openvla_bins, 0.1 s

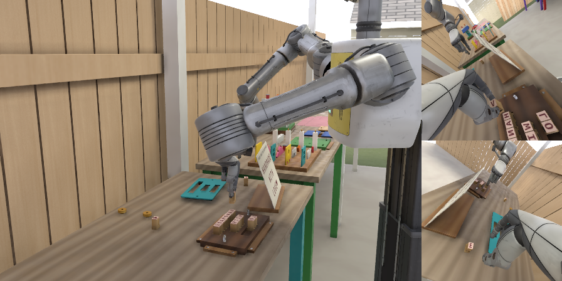R 133 56 1701, 0 98 21, -49 19 -85, 24, tips 14 23 134, 16 79 135, 7 47 80, -11 44 71. L 70 167 1315, 1 98 20, -24 19 -95, 6, tips 16 -34 134, 17 -66 135, 7 -49 68, -11 -46 60. Base. Camera 543, -1 -98 -21

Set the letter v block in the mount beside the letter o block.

129 142 126 127 108 124 59 128 128 128 128 128 128 128 128 128 128 128 128 132 130 118 128 94 121 0 128 128 128 128 128 128 128 128 128 128 128 128 128 128 128
